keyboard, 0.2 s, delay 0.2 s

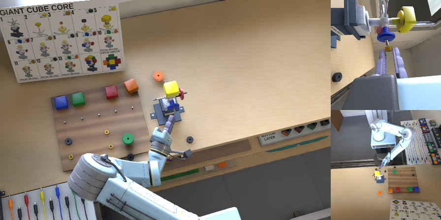R 95 1194 475, 37 -15 92, -27 -96 -5, 15. Base. Camera 1336, 6 92 40, 100 -6 0

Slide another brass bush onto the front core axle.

> w1 x15
